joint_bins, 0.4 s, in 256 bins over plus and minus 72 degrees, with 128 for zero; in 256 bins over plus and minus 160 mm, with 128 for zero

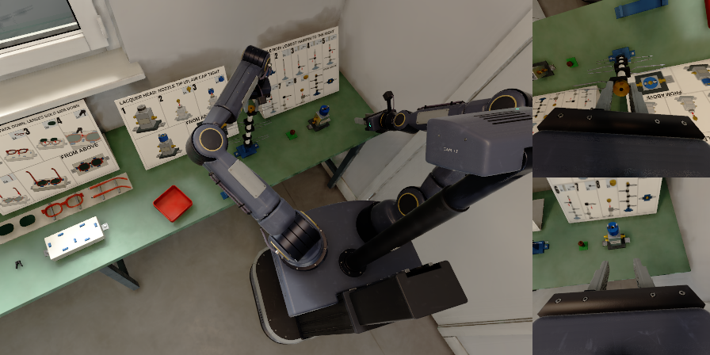R joints 5 16 -4 131 2 -8 150, 470 -230 966, 65 14 -75, 21 -98 0, 41. L joints 28 57 70 74 112 -94 -145, 558 195 1015, 0 -1 -100, 5 100 -1, 26. Torso joints 536. Base. Camera -143 440 1949, 40 -21 -89, -26 -96 11

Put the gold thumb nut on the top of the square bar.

128 128 128 128 128 128 128 95 128 129 129 128 127 127 115 88 128 128 128 128
